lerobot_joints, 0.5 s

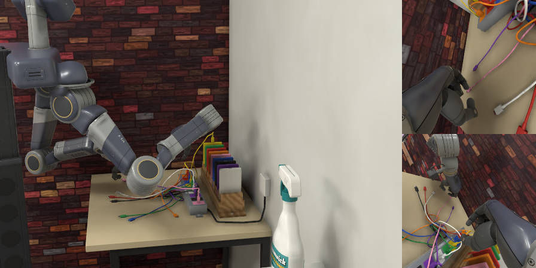R joints 46 52 -59 84 101 -90 -83, 461 -106 189, 13 37 -92, -34 89 31, 11, tips 15 29 125, 16 65 125, 6 44 74, -10 40 66, -21 39 59. L joints -6 -6 -45 110 -56 -107 50, 316 134 49, -8 43 -90, -92 -39 -11, 10, tips 17 -29 106, 18 -65 108, 6 -43 74, -10 -40 66, -21 -39 60. Torso joints 604. Base. Camera -228 -1751 739, 41 88 -26, 91 -42 -1
{"right_j1.pos": 45.6, "right_j2.pos": 52.3, "right_j3.pos": -59.3, "right_j4.pos": 84.5, "right_j5.pos": 101.0, "right_j6.pos": -90.5, "right_j7.pos": -83.0, "right_grip.pos": 11, "right_thumb_x.pos": 15.0, "right_thumb_y.pos": 28.8, "right_thumb_z.pos": 124.6, "right_index_x.pos": 15.7, "right_index_y.pos": 64.8, "right_index_z.pos": 125.0, "right_middle_x.pos": 5.9, "right_middle_y.pos": 44.0, "right_middle_z.pos": 74.0, "right_ring_x.pos": -10.0, "right_ring_y.pos": 40.4, "right_ring_z.pos": 66.2, "right_little_x.pos": -21.1, "right_little_y.pos": 39.2, "right_little_z.pos": 59.4, "left_j1.pos": -5.8, "left_j2.pos": -5.9, "left_j3.pos": -45.3, "left_j4.pos": 110.2, "left_j5.pos": -55.8, "left_j6.pos": -107.4, "left_j7.pos": 49.7, "left_grip.pos": 11, "left_thumb_x.pos": 17.3, "left_thumb_y.pos": -29.1, "left_thumb_z.pos": 106.4, "left_index_x.pos": 17.6, "left_index_y.pos": -65.1, "left_index_z.pos": 107.6, "left_middle_x.pos": 6.3, "left_middle_y.pos": -43.4, "left_middle_z.pos": 74.2, "left_ring_x.pos": -9.7, "left_ring_y.pos": -40.1, "left_ring_z.pos": 66.2, "left_little_x.pos": -20.7, "left_little_y.pos": -38.8, "left_little_z.pos": 59.6, "t1.pos": 603.9, "forward.pos": 0.0, "left.pos": 0.0, "turn_left.pos": 0.0}

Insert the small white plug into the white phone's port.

{"right_j1.pos": 45.3, "right_j2.pos": 52.5, "right_j3.pos": -59.3, "right_j4.pos": 84.1, "right_j5.pos": 101.1, "right_j6.pos": -90.5, "right_j7.pos": -82.8, "right_grip.pos": 11, "right_thumb_x.pos": 15.1, "right_thumb_y.pos": 28.6, "right_thumb_z.pos": 124.7, "right_index_x.pos": 15.6, "right_index_y.pos": 64.8, "right_index_z.pos": 125.0, "right_middle_x.pos": 6.1, "right_middle_y.pos": 43.4, "right_middle_z.pos": 74.5, "right_ring_x.pos": -10.1, "right_ring_y.pos": 40.7, "right_ring_z.pos": 65.9, "right_little_x.pos": -20.8, "right_little_y.pos": 39.3, "right_little_z.pos": 59.6, "left_j1.pos": -9.2, "left_j2.pos": -6.9, "left_j3.pos": -49.9, "left_j4.pos": 106.9, "left_j5.pos": -56.9, "left_j6.pos": -114.3, "left_j7.pos": 55.7, "left_grip.pos": 11, "left_thumb_x.pos": 17.3, "left_thumb_y.pos": -29.2, "left_thumb_z.pos": 106.4, "left_index_x.pos": 17.6, "left_index_y.pos": -65.3, "left_index_z.pos": 107.7, "left_middle_x.pos": 6.6, "left_middle_y.pos": -44.0, "left_middle_z.pos": 73.7, "left_ring_x.pos": -9.8, "left_ring_y.pos": -39.9, "left_ring_z.pos": 66.4, "left_little_x.pos": -21.3, "left_little_y.pos": -38.8, "left_little_z.pos": 59.1, "t1.pos": 603.9, "forward.pos": -0.3, "left.pos": -0.2, "turn_left.pos": 0.0}
